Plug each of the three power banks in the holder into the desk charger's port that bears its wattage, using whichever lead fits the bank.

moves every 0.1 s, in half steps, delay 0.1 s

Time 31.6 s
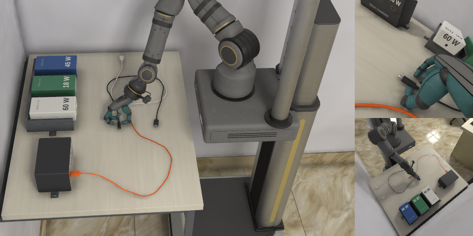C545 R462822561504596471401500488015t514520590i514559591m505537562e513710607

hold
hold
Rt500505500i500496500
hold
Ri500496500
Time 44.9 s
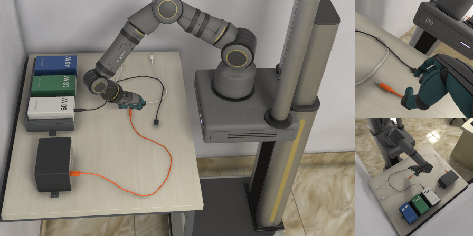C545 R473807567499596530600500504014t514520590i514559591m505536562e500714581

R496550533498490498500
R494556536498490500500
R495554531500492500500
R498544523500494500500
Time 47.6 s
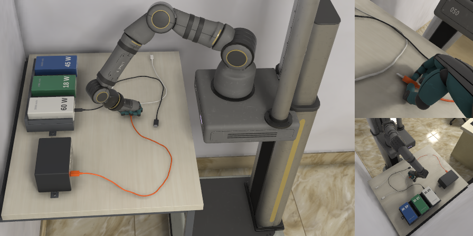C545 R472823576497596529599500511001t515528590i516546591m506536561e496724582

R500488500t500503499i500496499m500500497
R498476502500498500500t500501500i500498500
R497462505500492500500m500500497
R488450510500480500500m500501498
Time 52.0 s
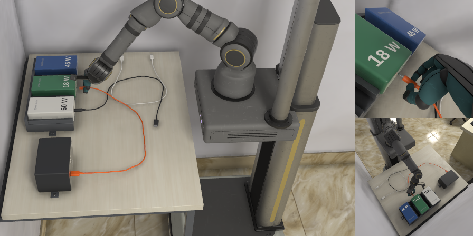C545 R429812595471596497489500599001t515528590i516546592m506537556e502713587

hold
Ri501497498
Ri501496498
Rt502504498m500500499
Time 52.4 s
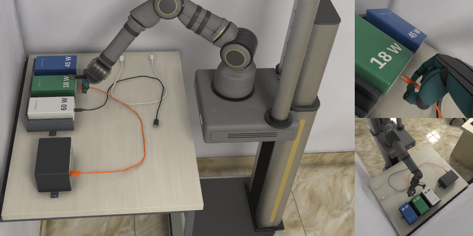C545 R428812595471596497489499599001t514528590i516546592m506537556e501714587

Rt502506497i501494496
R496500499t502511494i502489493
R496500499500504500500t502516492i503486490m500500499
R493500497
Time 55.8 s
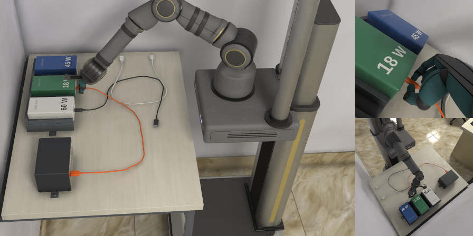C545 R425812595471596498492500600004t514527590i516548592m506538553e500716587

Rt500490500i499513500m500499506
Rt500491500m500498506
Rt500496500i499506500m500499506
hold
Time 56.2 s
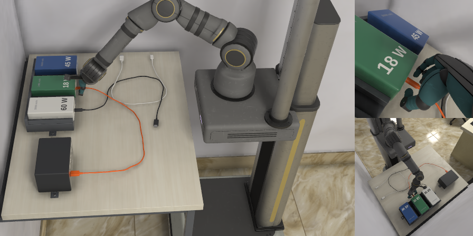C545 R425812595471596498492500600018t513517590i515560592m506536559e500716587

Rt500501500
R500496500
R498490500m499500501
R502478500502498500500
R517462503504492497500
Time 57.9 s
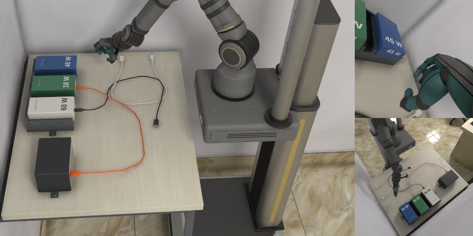C545 R446797624488598516421481558018t514518590i514561592m505536562e521694595

R532526588518442475500
R531532586517442473500
R530532580514448475500
R526526565511458480500
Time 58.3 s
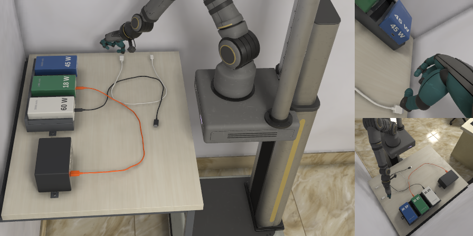C545 R452801640497597524403490524018t514518590i514561592m505536562e526697606

R516516544508472486500
hold
R501504506502494498500
hold
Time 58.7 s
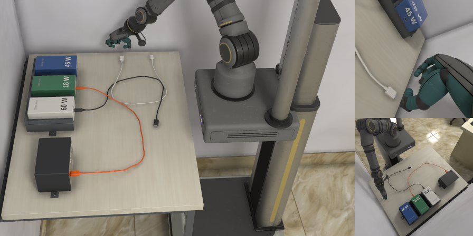C545 R456805649501596529400500503018t514518590i514561592m505536562e530701615

hold
hold
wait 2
R498500498
R497500496
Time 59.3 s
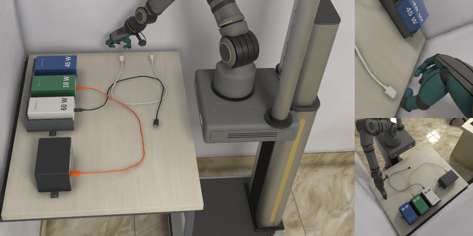C545 R456805649501596529400500503018t514518590i514561592m505536562e531702615

hold
hold
hold
R501510504500498500500
R501524508500494500500
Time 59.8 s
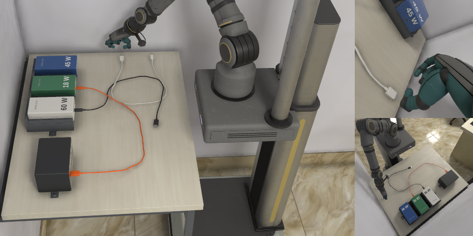C545 R456805649501596529400500503018t514518590i514561592m505536562e530702615

R502544512500488500500
R503558516500484500500
R503562518500482500500
R505560515500484500500
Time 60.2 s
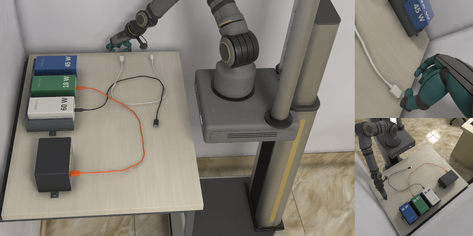C545 R456811650499596529400500497018t514518590i514561592m505536562e532708621

R504550511
R501538508
R499524504500498502500
R498516502
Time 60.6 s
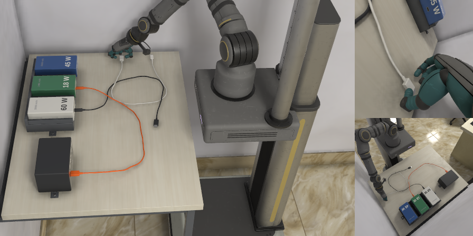C545 R457821653497596529401500490018t514518590i514561592m505536562e534717628

hold
hold
R500502500
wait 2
Rt501505500i500495500
hold
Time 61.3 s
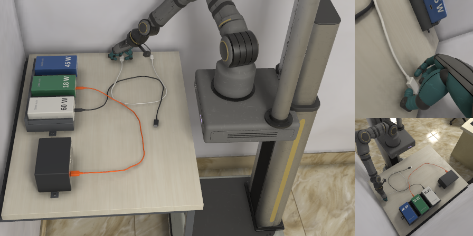C545 R457823653496596529401499489018t514518590i514561591m505536562e534719629

hold
Ri500495500
Rt500501500
Rt500501500i500496500
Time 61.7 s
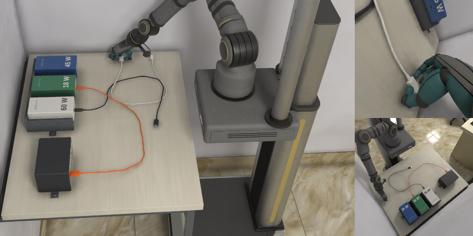C545 R457823653496596529401499489011t514523590i514556591m505536562e534719629

Rt500502500i500496500
Rt500503500i500496500
Rt500504500i500496500
Rt500500499i500499500
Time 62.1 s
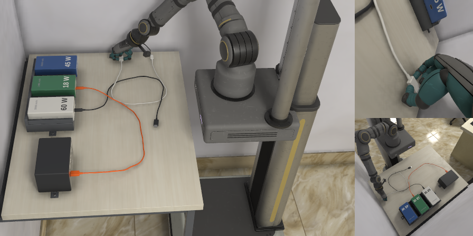C545 R457823653496596529401499489007t514524590i515552591m505536562e534719629

Rt501503498i501496498m500500499
Rt501507497i501493497m501500497
R500498500t501508497i501492497
R500490500t501509497m500500497
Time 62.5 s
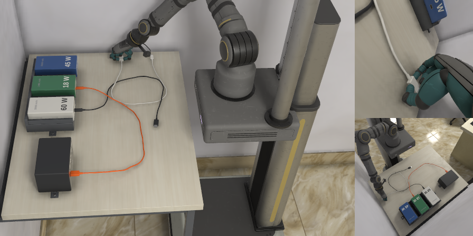C545 R457823653496596529401499489006t515525590i515551591m505536561e534719629

R499478496t500508497m500500497
R498464486500496500500t500505498i501496498
R498458466500490500500t500504498m500500497
R499458437500480500500
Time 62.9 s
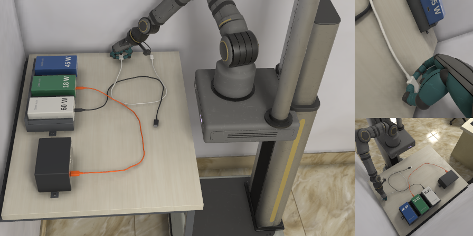C545 R457820652496596529401499488005t514526590i515551591m505536557e535717628

R500460411500474500500m500500498
R501464390500468500500m500501498
R499468382498464500500
R499470378498462500500
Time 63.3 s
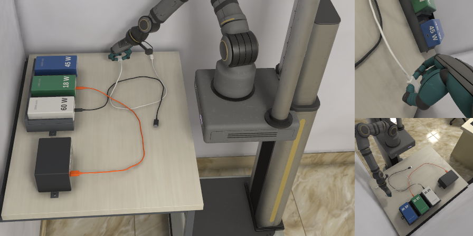C545 R457813639492595529403499474006t514525590i515551591m505536555e537709625

R499472378498462500500t501506498i501494497m500501499
R500474376498462500500t501505499i501495498
R500476376498462500500t500503499i500496498
R500478376498462500500
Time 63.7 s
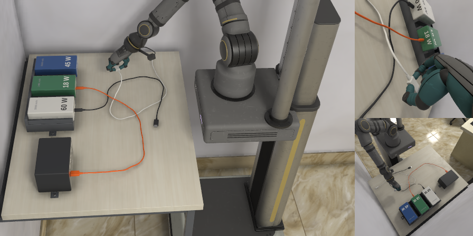C545 R456808617485596525412499453006t515526590i515551591m505538553e538705622

R498482376498462500500
R498486376498462500500
R498488374498462500500
R500490374498462500500
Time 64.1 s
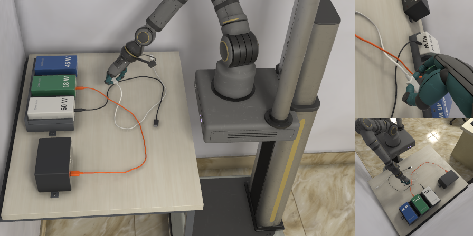C545 R456804594479596520426498433007t514525590i515551591m505538553e535702618

R500494374498462500500
R500498376498460500500
R498502376498460500500
R498504376498462500500
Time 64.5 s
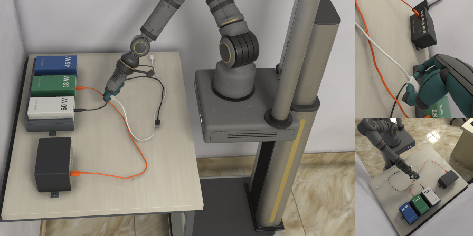C545 R455803571475596514443498418007t514525590i515551591m505538553e528702614

R498508376500462500500
R498510376500462500500
R498514376498462500500
R498516376498462500500
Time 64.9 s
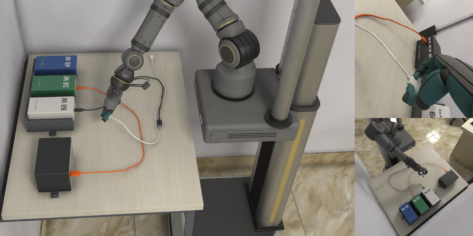C545 R454804549472596508465498406007t514525590i515551591m505538553e517705607

R499518378498462500500
R499520378498462500500e443542439
R499520380498464500500t501504499i501496498e446546438
R500520384498466500500e450552436
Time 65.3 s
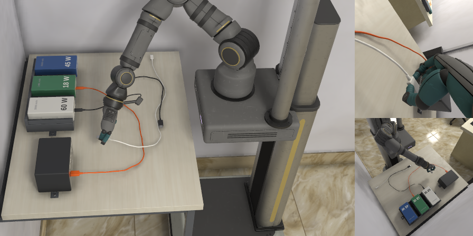C545 R454807526471596500488497401007t514525590i515551591m505538553e506712598

R499518403498470500500t501505498i501495498e460548446
R499514427498478500500t501506498e472538458
R501508457500486500500t501507497i501494497
R500502480t501508497i501493496
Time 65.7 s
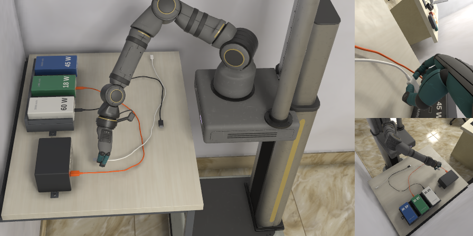C545 R453811508472596494507496400006t515525590i515551591m505538553e499720588

Rt501505498i501495497
R500498500498500500500t501503499i501496498
hold
Rt500504499
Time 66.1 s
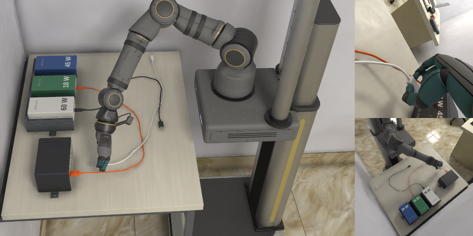C545 R453811505472596494510496401006t515525590i515551591m505538553e498721586

hold
R500500502
hold
R501500504
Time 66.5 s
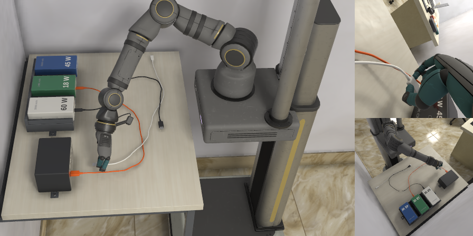C545 R453811505472596493510496401007t515525591i516551591m505538553e498722586

hold
R501498504
hold
hold
hold
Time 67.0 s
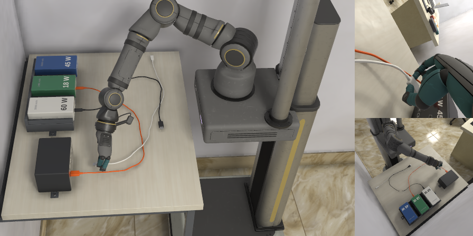C545 R453811505472596493510496401007t515525591i516551591m505538553e498722587

R487500504
R471500507500500498500
R451500509
R439500511500502498500
R441500508500502498500
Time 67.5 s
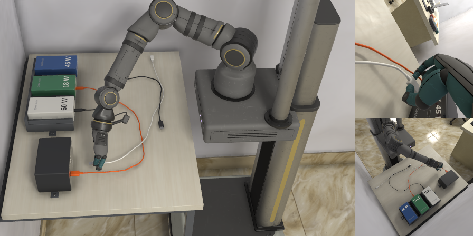C545 R449812506473596493510496401007t515525591i516551591m505538553e497724587

R450500505t501505498
R464498500t501506498i500495498
R476498500t501507497i500494497
R488498500t501504498i500496498
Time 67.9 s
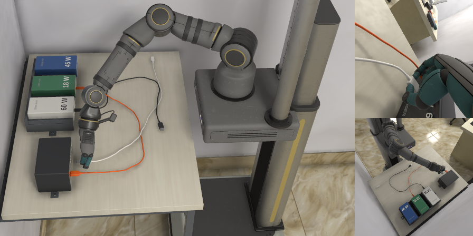C545 R440812507474596493509495401006t515525590i515551591m505538553e495730585

hold
hold
hold
hold
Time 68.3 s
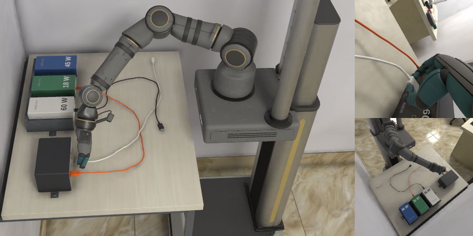C545 R438812507474596493509495401007t515525590i515551591m505538553e495730585

hold
hold
R500498500
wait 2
R496500501502498500500
R494500501504494501500
R492500499
R490498500
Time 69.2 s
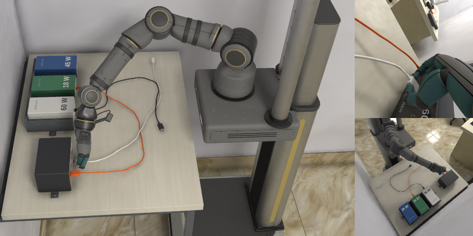C545 R438812507474596494511497401007t515525590i515551591m505538553e495731584

R492500499502500500500
R492500501
R494500501
R496498501
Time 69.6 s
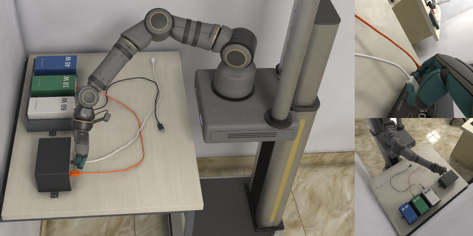C545 R436812507474596495512498401007t515525590i515551591m505538553e494731582

hold
Rt499504499i501496498
Rt499505498i501495497
Rt499507497i501493496
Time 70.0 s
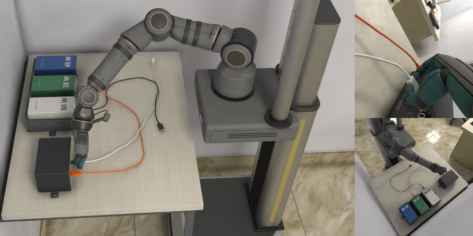C545 R436812507474596495512498401007t515525590i515551591m505538553e494731582

R498500500500494500500t500512495i502489494
R496500501500490500500t501517492i503485491
R492500501498486500500t502518491i504484490
R490498502498486500500i504483490
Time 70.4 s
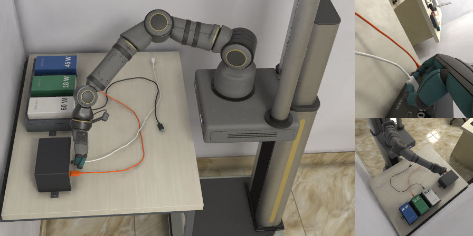C545 R436812507474596494515498401006t515525590i515551591m505538553e494732582

R486500502t501518490
R484500501500494500500
R482500501
R482500501
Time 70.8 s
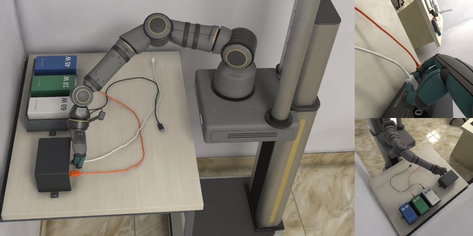C545 R434812507474596492521497402006t517526590i515551591m505538553e494735582

hold
hold
hold
R498500500500500500500
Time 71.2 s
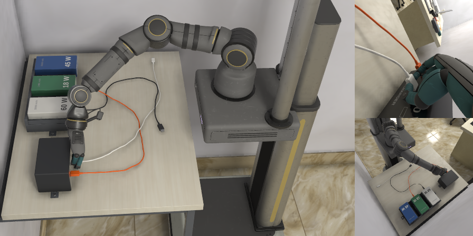C545 R433812507474596492522497402006t517526590i515551592m505538553e493737580

hold
hold
hold
R500500500
hold
hold
hold
Rt499518490i504483488
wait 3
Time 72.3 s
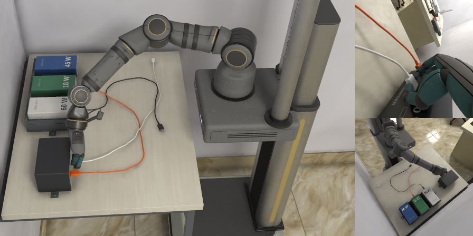C545 R433812507474596492522498402006t517526591i515551592m505538553e493736581

hold
Rt499510495i502490494
Rt500501500i500499500
Rt500499500i500501500
Rt500498500i500502500
Rt500498500i500503500
Rt500497500i500503500
Rt499495500i499504500
R500498502t499497500i499504500m500500501
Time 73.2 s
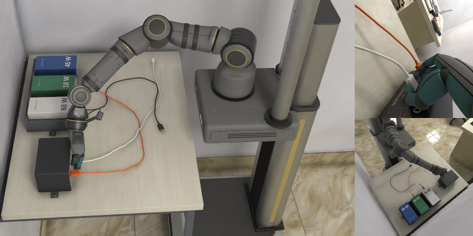C545 R433812507474596492522498402010t517523591i515554592m505538553e493736581

Rt498500500m500499504
Rm500500505
R500496500m500500505
R498490500m500499503
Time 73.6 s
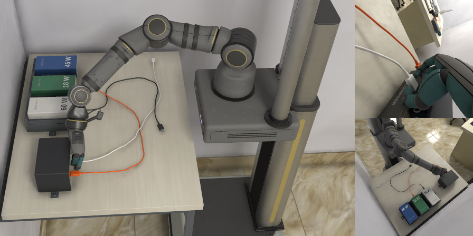C545 R433812507474596492522498402014t515521591i514557592m505537556e493736581

R504478501m500499502
R519462503500494500500m500499502
R538448509502482498500m500500502
R556442519503466495500m500500502
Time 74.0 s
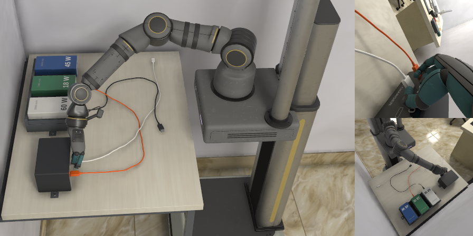C545 R434808507474596492522498403013t515521591i514558592m505536560e494734582

R569446534505454495500
R578458553505444495500m500500501
R582470571505438493500
R583480581505436493500
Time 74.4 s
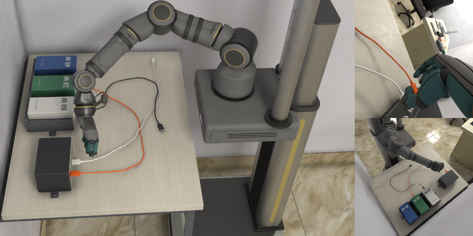C545 R446799511479597488545499411013t515521591i514558592m505536562e496727588

R582486583503434493500
R582490585501434496500
R582494587501434496500
R584500587499434496500
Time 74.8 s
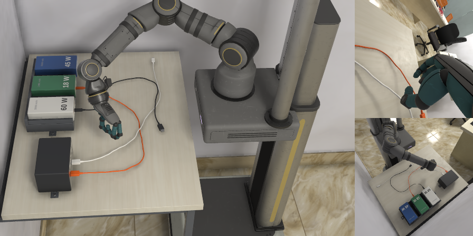C545 R461796525487598484576499436013t515521591i514558592m505536562e500724597

R584506587497434496500
R582512585495434497500
R582516587496434499500
R582522585494434499500e530498545
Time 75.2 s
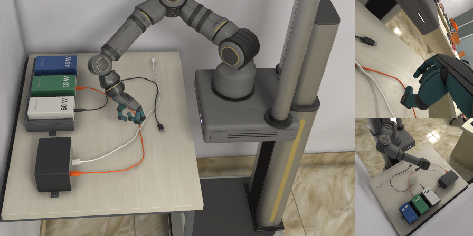C545 R476797540496598479596498471013t515521591i514558592m505536562e505722605

R582526585492436501500
R582530583492436501500
R572528575492444501500
R557522557494456501500
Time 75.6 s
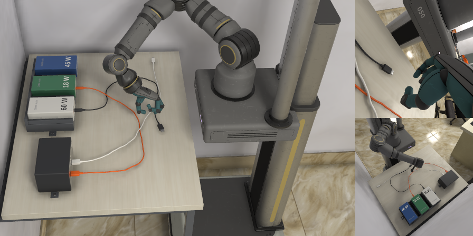C545 R491801555504597474600499510013t515521591i514558592m505536562e511721613

R535514536494472501500
R517506517
R505502507500494498500
hold
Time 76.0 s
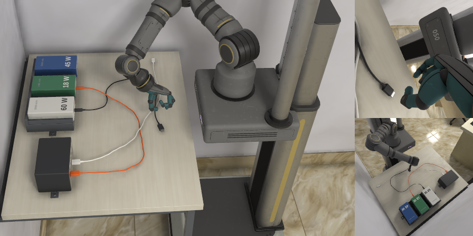C545 R500804563509596472595500531013t515521591i514558592m505536562e515720617

hold
hold
hold
R500512498t499498500i500502500
R499526496500498500500t499497500i500503500
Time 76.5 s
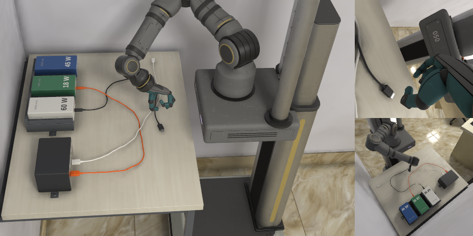C545 R500804563510596472595499531013t515521591i514558592m505536562e515720616

R497546494500494502500
R495558493500492502500
R496566491498492502500
R497562492498492500500
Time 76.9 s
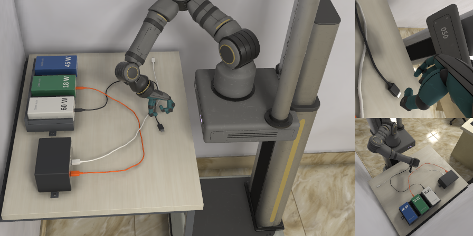C545 R500811562510596473594500534017t514519591i514560592m505536562e512724615

R499550494
R499538496
R499526496
R500516498
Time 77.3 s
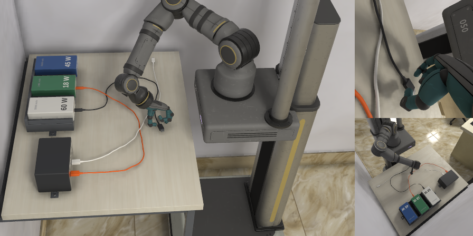C545 R499821561511595472593500537017t514518591i514560592m505536562e508730613

R500508498
hold
hold
Rt500503500i500498501
Rt500505500i500496501
